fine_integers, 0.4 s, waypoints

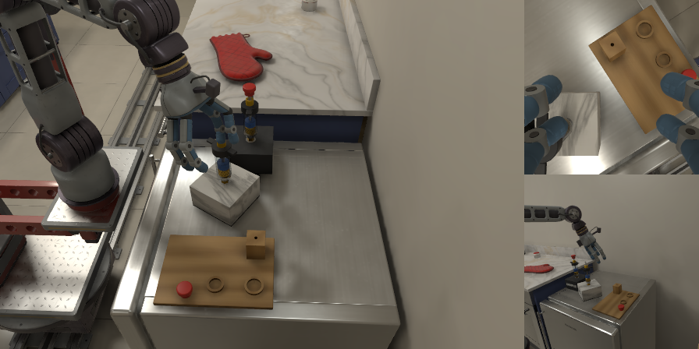R 755 -252 257, 34 -21 -91, -52 -85 0, 74, tips 19 -45 147, 18 45 147, -18 45 146, -18 -45 147. Base. Camera 872 -805 746, -3 71 -70, 100 4 0
75537,-25170,25743,28562,-8042,6036,7413,1870,-4491,14656,1842,4522,14690,-1842,4501,14641,-1842,-4531,14662,0,0,0

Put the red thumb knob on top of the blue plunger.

71397,-36624,17434,27075,-10672,6198,7447,1868,-4516,14657,1842,4507,14683,-1842,4482,14615,-1842,-4516,14636,-1,21,0
